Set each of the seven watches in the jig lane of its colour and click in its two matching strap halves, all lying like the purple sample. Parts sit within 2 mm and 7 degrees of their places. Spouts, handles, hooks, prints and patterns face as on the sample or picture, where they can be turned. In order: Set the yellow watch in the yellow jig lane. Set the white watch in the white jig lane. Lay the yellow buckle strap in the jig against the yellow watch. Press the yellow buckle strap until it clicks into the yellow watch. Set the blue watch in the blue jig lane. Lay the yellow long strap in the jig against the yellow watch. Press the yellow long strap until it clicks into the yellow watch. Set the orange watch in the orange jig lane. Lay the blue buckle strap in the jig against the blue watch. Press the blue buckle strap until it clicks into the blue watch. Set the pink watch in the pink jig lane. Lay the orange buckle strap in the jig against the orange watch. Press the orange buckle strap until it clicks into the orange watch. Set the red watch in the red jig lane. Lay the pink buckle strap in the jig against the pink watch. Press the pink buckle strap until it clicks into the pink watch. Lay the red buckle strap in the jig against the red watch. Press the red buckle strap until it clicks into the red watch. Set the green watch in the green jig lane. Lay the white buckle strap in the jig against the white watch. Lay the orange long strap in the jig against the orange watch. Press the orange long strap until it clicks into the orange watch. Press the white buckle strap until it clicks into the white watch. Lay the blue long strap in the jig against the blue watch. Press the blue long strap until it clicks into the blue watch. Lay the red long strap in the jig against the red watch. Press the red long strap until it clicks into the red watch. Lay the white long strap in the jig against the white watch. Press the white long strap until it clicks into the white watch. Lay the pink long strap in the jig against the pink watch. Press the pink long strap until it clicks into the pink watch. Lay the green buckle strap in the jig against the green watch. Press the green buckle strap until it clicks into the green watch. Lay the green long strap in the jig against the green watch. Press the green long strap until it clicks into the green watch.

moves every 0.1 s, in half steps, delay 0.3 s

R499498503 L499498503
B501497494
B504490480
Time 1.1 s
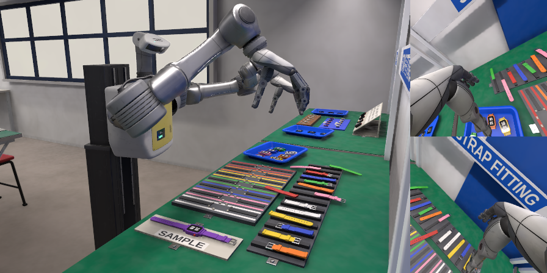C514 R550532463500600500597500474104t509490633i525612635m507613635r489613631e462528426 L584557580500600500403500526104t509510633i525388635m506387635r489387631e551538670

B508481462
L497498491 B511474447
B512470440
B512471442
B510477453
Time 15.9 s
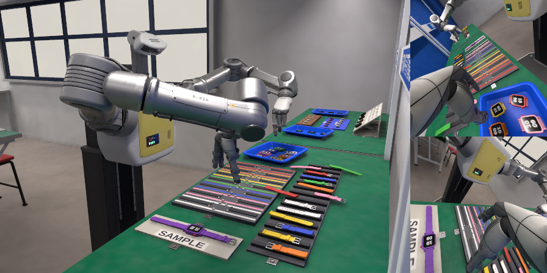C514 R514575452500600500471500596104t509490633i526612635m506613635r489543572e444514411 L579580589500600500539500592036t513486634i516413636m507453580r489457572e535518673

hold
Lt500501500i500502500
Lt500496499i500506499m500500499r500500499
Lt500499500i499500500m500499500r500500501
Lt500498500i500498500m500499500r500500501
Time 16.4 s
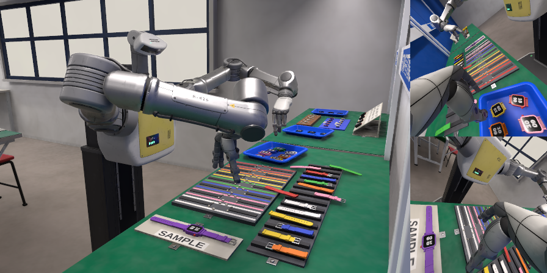C514 R514575452500600500471500596104t509490633i526612635m506613635r489543572e444514411 L579580589500600500539500592029t513481634i516419636m507453580r489457571e535518673

Lm500500501
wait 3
L496498499
L496510499
L498526499
L498548501
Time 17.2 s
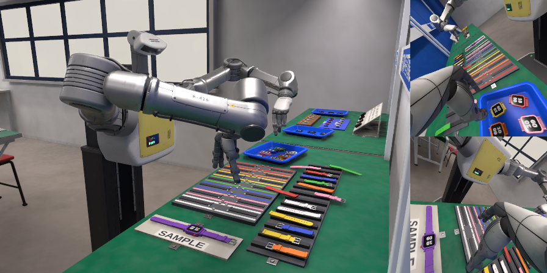C514 R514575452500600500471500596104t509490633i526612635m506613635r489543572e444514411 L578580589500600500539500592028t514480634i516419635m507453581r489457572e535518673

L498566501
L496578501e519508486
L496580499e521512485
L498566499
L498550501
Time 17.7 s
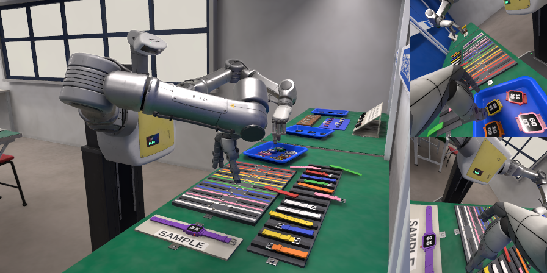C514 R514575452500600500471500596104t509490633i526612635m506613635r489543572e444514411 L578592588500600500539500592028t514480634i516419635m507453581r489457572e537520672

L498524501
L496508501
hold
hold
L499504496
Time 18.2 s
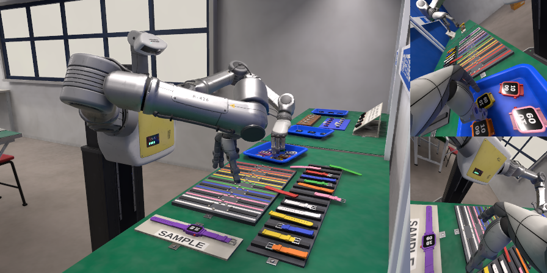C514 R514575452500600500471500596104t509490633i526612635m506613635r489543572e444514411 L578605588500600500539500592028t514480634i516419635m507453581r489457572e540522670

L498512494
L497516497
L496516499t500498500i500501500
L498512501t501495500i500505500
L498506501
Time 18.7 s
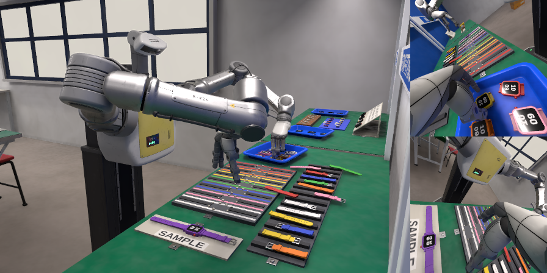C514 R514575452500600500471500596104t509490633i526612635m506613635r489543572e444514411 L578607588500600500539500592028t514480634i516419635m507453581r489457572e540523670

L498502501t501496500i500505500
Lt501497500i500505500
Lt500501500i500501500
Lt500497499i500504499m500500499r500500499
Lt501492498i501508498m500500496r500500497
L498496501t501489498i501510498
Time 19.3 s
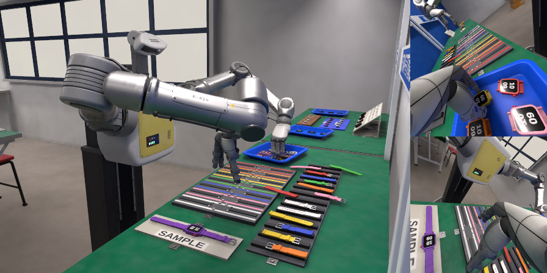C514 R514575452500600500471500596104t509490633i526612635m506613635r489543572e444514411 L578610588500600500539500592020t514475634i517424636m507453581r489457572e541524669

L498484501t501490498m500500496r500500497
L497468497t501489498i501510498m500500497r500500497
L490454486t501489498i501511498m500500497r500500497
L481448470t501489498m500500497r500500497
R498498499 L465460446501502502500t501489498m500500497r500499497
L452478423501504502500t500489498m500500497r500499497
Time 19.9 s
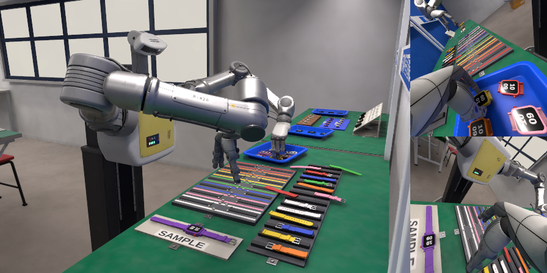C514 R514575452500600500471500596104t509490633i526612635m506613635r489543572e444514411 L578607588500600500539500592019t515474634i517425635m507453575r489457568e540523670

L441490401500506500500t500489498m500500497r500499497
L433496387500506500500t500489498m500500497r500499497e554492436
L426498380500508500500t500489498m500499498r500499498e561488423
L424498379500508500500t500489498m500499498r500499499e563490410
L425498381498506501500t500489498m500499499r500498499e560490401
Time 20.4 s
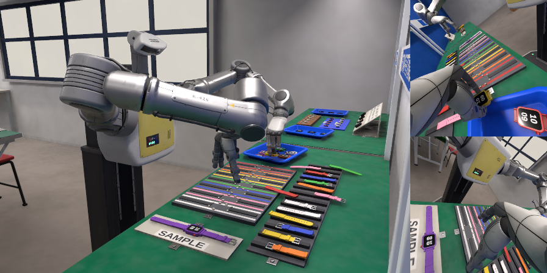C514 R514575452500600500471500596104t509490633i526612635m506613635r489543572e444514411 L569599572500600500541500591019t515474634i517425635m507453571r489456563e545521665

L428500384498506501500t500489498
L437506400498506499500t500489498
L449516419t500489498
L466524448498502501500t500489498
L481524470t500489498
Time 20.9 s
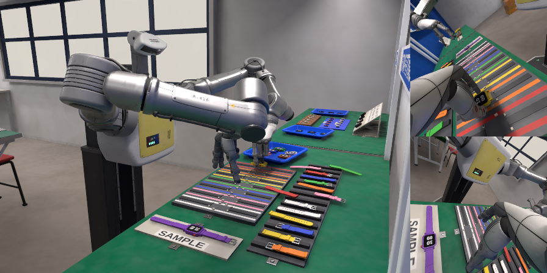C514 R514575452500600500471500596104t509490633i526612635m506613635r489543572e444514411 L551599542500600501547499588019t515474634i517425635m507452568r489453560e560518641

L492514488t500489498
Lt500489498
Lt500489498
Lt500489498
L498500501498500499500t500489497
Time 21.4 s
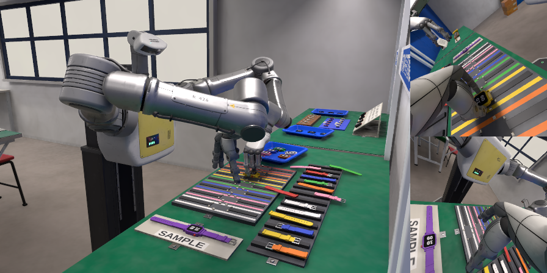C514 R514575452500600500471500596104t509490633i526612635m506613635r489543572e444514411 L543604529500600501549499587019t515474634i517425635m507452568r489453560e565518626

L500506500496500493500t500489497
L500510500494500487500t500489497
L498510501t500490498
L499506502499500496500t500490498
L501504502t500490498
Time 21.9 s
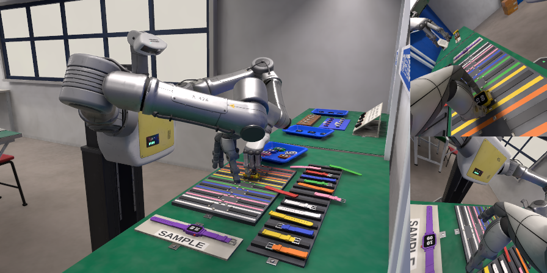C514 R514575452500600500471500596104t509490633i526612635m506613635r489543572e443514411 L543605528501600499548500588019t515474634i517425635m507452568r489453560e565518626

Lt500489498
L498502501504500505500t500489498
L496502501505500509500t500492498i501508498
L496500501504500507500t500497500i500503500
L499500502501500504500t500501500i500499500
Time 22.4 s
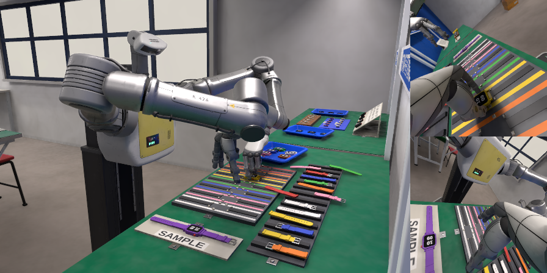C514 R514575452500600500471500596104t509490633i526612635m506613635r489543572e444514411 L543607528506600498548499588019t515474634i517425635m507452568r489453560e565517626

hold
Lt500501500i500499500
Li500499500
Lt499503500i500497500
Lt499504500i500496500
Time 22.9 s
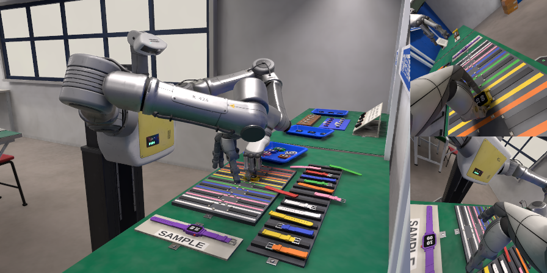C514 R514575452500600500471500596104t509490633i526612635m506613635r489543572e444514411 L543607528501600500548500588022t514476634i516424636m507452568r489453560e566519625

Lt499503500m500501503r500501503
Lm500501506r500503506
Lm500500506r500503507
Lm500500507r500502507
L498498501m500500506r500501505
L498496501m500501505
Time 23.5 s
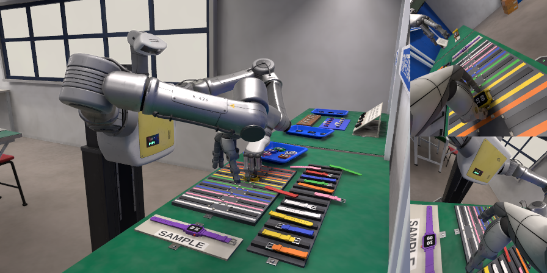C514 R514575452500600500471500596104t509490633i526612635m506613635r489543572e444514411 L543607529501600500548500588027t514480634i516419636m507453571r489454563e566519625

L498492501m500500503r500500502
L498482501
L499472502
L505472511500498500500
L513476523500496500500
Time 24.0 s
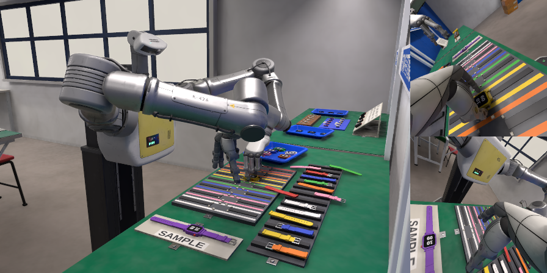C514 R514575452500600500471500596104t509490633i526612635m506613635r489543572e444514411 L543607528501600500548500588027t514480634i516419636m507453580r489457571e566519625

L530482545500494500500
L545486566500490500500
L560492589500486500500
L570496602500484500500
L577498611500482500500
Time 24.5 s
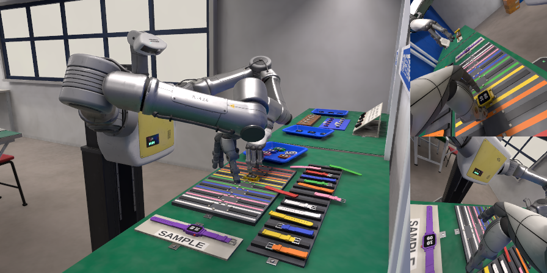C514 R514575452500600500471500596104t509490633i526612635m506613635r489543572e444514411 L546601533501600500546500589028t514480634i516419636m507453580r489457571e563517633

L577500611502482499500
L577500611502484499500
L577500611502484499500
L577500611502482499500
L578498608502482499500
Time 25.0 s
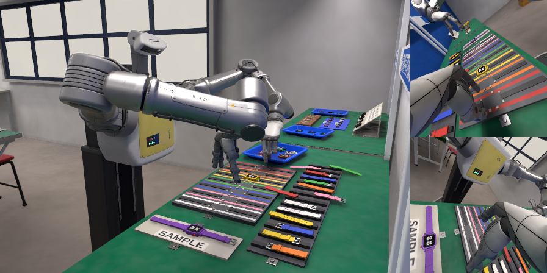C514 R514575452500600500471500596104t509490633i526612635m506613635r489543572e443514411 L564600559501600499533500594028t514480634i516419636m507453580r489457571e550520658

L578498608500484500500e471498528
L576498607500484500500
L570498602502484499500
L563502592502484499500
L550508569502488499500
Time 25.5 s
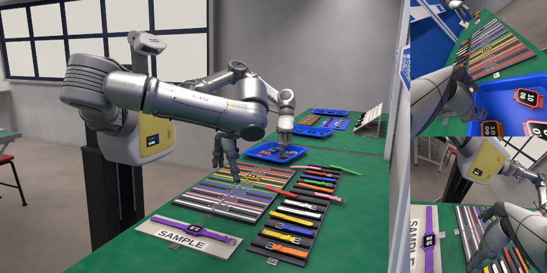C514 R514575452500600500471500596104t509490633i526612635m506613635r489543572e444514411 L585600587500600499518501598028t514480634i516419636m507453580r489457571e538521671

L535516548502492499500
L518522524
L505522509
L498514501
hold
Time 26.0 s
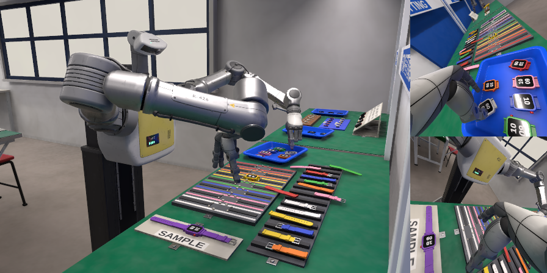C514 R514575452500600500471500596104t509490633i526612635m506613635r489543572e444514411 L600602608500600499507501600028t514480634i516419636m507453580r489457571e536523674

hold
hold
hold
hold
L499496496
hold
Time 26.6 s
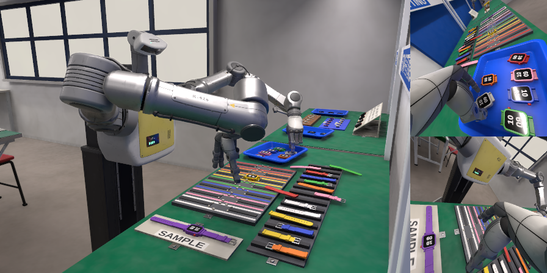C514 R514575452500600500471500596104t509490633i526612635m506613635r489543572e444514411 L601605610500600500506500600028t514480634i516419636m507453580r489457571e537524673

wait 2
R499498498500502500500t501505501i500496501m500496500 L496504499
R505498494500506500500t501509501i500493501m500493500 L496510499
R512500490500510500500t502511500i500490500m500490500 L498514501
R516500485500514500500t502510500i500490500m500490500 L498516501t500498500i500503500
R521500481500520500500t502509500i500491499m500489500 L498514499t501495500i500506500
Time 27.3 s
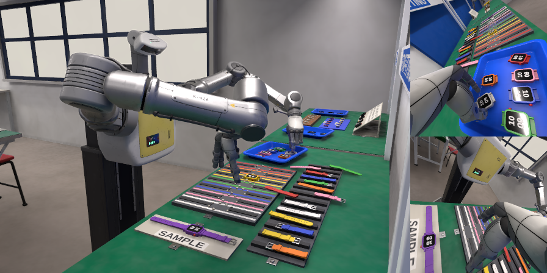C514 R515575452500600500471500596104t509491633i526611635m506612635r489543572e444514411 L601605609500600500506500600028t514480634i516419636m507453580r489457571e537524673

R527500477500524500500t502510500i500491500m500489500 L496508499
R529500477500526500500t502510500i500490500m500489500 Lt501495500i500506500
R529498477500524500500t502511500i500489500m500489500 Lt501496500i500502500
R530498476499524498500t502510500i500489500m500489500 Lt500497500i500505499
R530498474499526498500t502509500i500489500m500489500 Lt500493499i501509498m500500497r500500497
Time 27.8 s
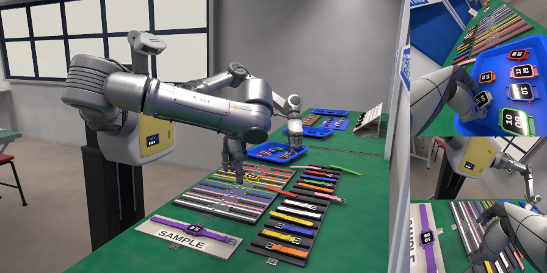C514 R520575448500600500486500599072t512508634i526595635m506595635r489543572e445515411 L601609609500600500506500600022t514476634i517424636m507453580r489457571e538525673

R530500474499526498500t501509500i500489500m500489500 Lt500489498i501513497
R529500477500526500500t501508500i500495500m500495500 L498496499t500489497m500500496r500500497
R529500477500526500500t500502500i500495500m500495500 L498484499t501487497i501513497m500500497r500500497
R530506476499526498500t500502500i500498500 L497468497t501487497m500500497r500500497
R530526476499524498500i500497500r500500499 L490454488t501487497m500500497r500500497
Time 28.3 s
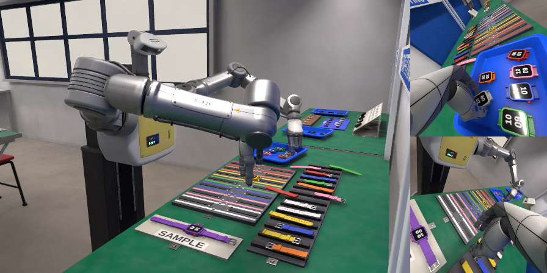C514 R528575442500600500508500600039t514523634i526578636m506578635r489543572e446516411 L601609609500600500506500600020t514475634i517426636m507453578r489457569e538525673

R528548475499524498500t500507499i499496499m500497499r500500497 L480448475500502500500t501488497m500500497r500499497
R528570475499524498500t500501500i500500499m501500500r501500500 L466460450500504500500t501488497m500500497r500499497
R528584475498526499500i500501500r500500501 L451476427500508500500t500488498m500500497r500499497
R525588480498522501500t500498501e520538498 L438490406500510500500t500488498m500500497e516490483
R520582484499518498500m500501500e523536499 L430496394500510500500t500487498m500499497r500499498
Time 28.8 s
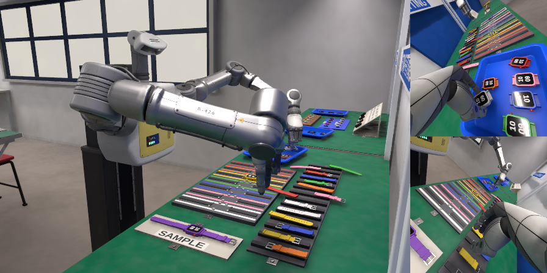C514 R537580436499600501531500595028t515528634i525572635m506572635r489543571e449519411 L599602607500600500507500600019t514475634i516426635m507453573r489456565e536523674

R511564488499512498500e512532498 L424496387500510500500t500487497
R505542494499508498500 L422498388499510502500t500487497r500498499
R501520498 L422498388498510501500t500487497
R500506500 L424498387498510501500t500487497
L424496387498510501500t500487497
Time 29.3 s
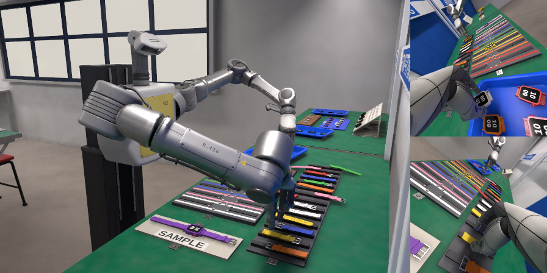C514 R543601431499600500547500588029t515528635i526573635m507573635r489543572e453528410 L584599583501600501515499599020t514475634i516426635m507452568r489455561e540520670

L424498387498512501500t500488497e558486416
L424498387498512501500t500488497
L424498387500510500500t500487497
L422498388500510500500t500487497i502512497
L424498387498510501500t499487498
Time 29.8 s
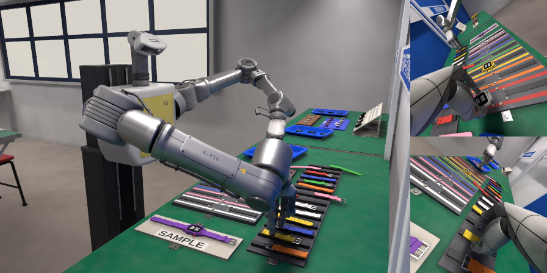C514 R544604431499600500549500587029t515528635i526573635m507573635r489543572e453529410 L565599554500600500524500597020t514475634i516426635m507452568r489453560e552518654

L424498387498510501500t499487498
L425498389498510499500t499487497
L424498387498510499500t500487497
L424498387498512501500t500487497
L424498387498512501500t499487497
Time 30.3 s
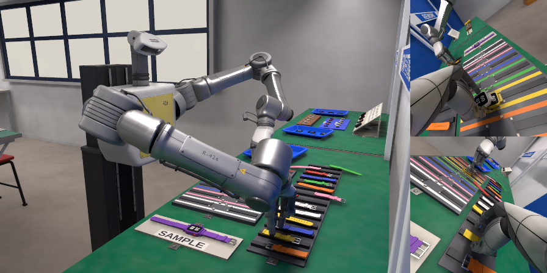C514 R544604431499600500549500587029t515528635i526573635m507573635r489543572e453529410 L545599524500600501533499594020t514475634i516427635m507452568r489453560e564512624

L426498386498510501500t499487497
L427498388498510499500t499487497
L430498392498510499500t499487497
L438506406498508501500t499487497
L450516425496506501500t499487497
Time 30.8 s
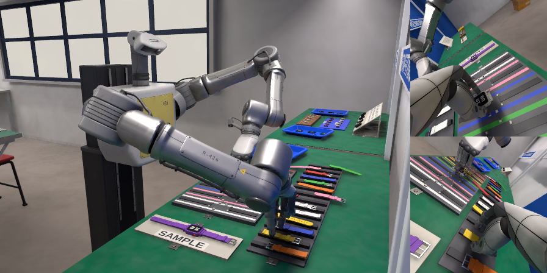C514 R544604430500600500549500587029t515528635i526573635m507573635r489543572e453529410 L526599495500600501542499591020t514475634i516426635m507452568r489453560e564507587

L469522451t499487497
L484522474498502499500t499487497
L495514489t499487497
L498504499498500501500t499487497
Lt499487497
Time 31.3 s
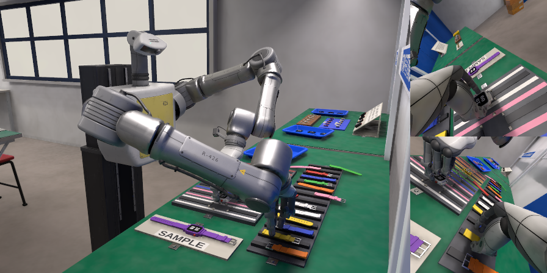C514 R544604430500600500549500587029t515528635i526573635m507573635r489543572e453529410 L512602473500600501548499588020t514475634i516426635m507452568r489453560e557509562

Lt499487497
Lt499487497
Lt499487497
Lt499487497
R499496504 L500498506t499487497
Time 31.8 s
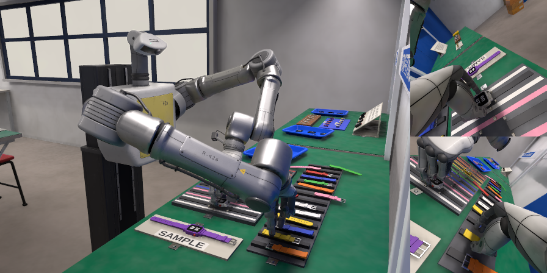C514 R544604430500600500549500587029t515528635i526573635m507573635r489543572e453529410 L511604471500600500548500587020t514475634i516426635m507452568r489453560e556511560

Lt499487497
Lt498487497
Lt498487497
Lt498487497
L498502501499500496500t498487497
L500508500495502491500t498487497
L500510500495502491500t498487497
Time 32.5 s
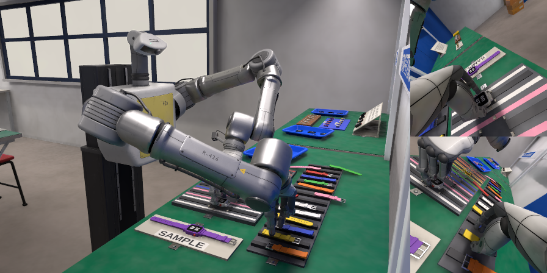C514 R544604431500600500549500587029t515528635i526573635m507573635r489543572e453529410 L511604472500600500548500588020t514475634i516426635m507452568r489453560e557511560

L498508501t498487497
L499506502t498487497
Lt498487497
L499500502501500502500t498487497
L499500502504500507500t498487497
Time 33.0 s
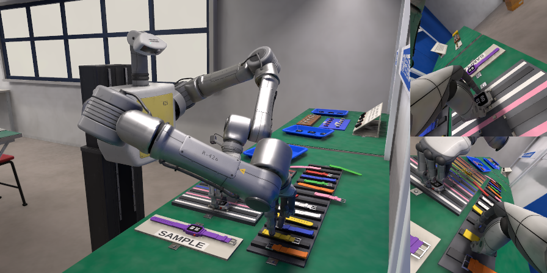C514 R544604431500600500549500587029t515528635i526573635m507573635r489543572e453529410 L511606471505600498549500587020t514475634i516426635m507452568r489453560e554508558

L499502502505500509500t499494499i501506499
Lt500499500i500500501
L499500502501500502500t500501500i500499500
R499498502
Lt500501500i500500499
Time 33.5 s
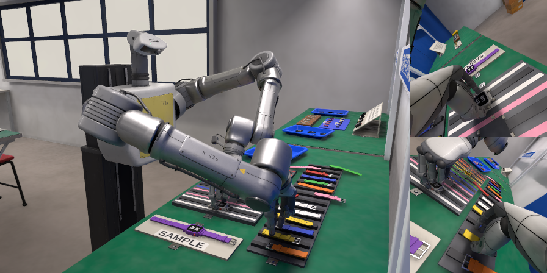C514 R544604431500600500549500587029t515528635i526573635m507573635r489543572e453529410 L511607471500600500549500587020t514476634i516426636m507452568r489453560e557512558

Lt500501500i500499500
Lt499505500i500495500m500500501
Li500492500m500501506r500502505
Lt499503500i500492500r500501505
Lt500499500i500496500m500500507r500501506
Li500501500m500500506r500501505
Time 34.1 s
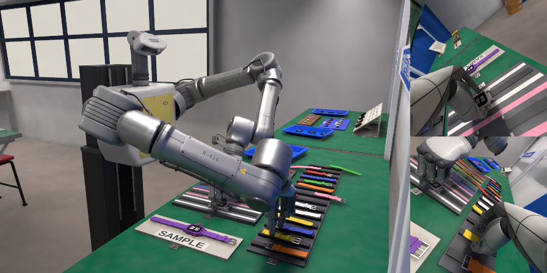C514 R544604431500600500549500587029t515528635i526573635m507573635r489543572e453529410 L511607471500600501549500587025t514478634i516424636m507452568r489453560e557513559

Lm500500505r500501505
R499500502 L499496502i500502500r500502504
R499508502 L499494504
R499514502 L499486502m500500501
R501516502 L501476502
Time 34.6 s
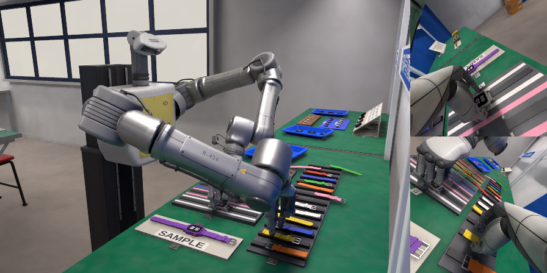C514 R544604431500600500549500587029t515528635i526573635m507573635r489543572e453529410 L511607471500600501549500587028t514480634i516418635m507453579r489456569e557513559

R501514502t501505500i500497500m500497500 L502470508500504500500t500497500i500504500
R499510502t501506500i500493500m500493500 L508472520500510500500t501493500i500507500
R499504502t501506500i500495500m500495500 L516480541500524500500t502490500i500510500e538544551
Rt501505500i500495500m500495500 L528484567500540500500t502489500i500511500
Rt500501500i500499500m500499500 L542490592501556502500t500498499i500504499
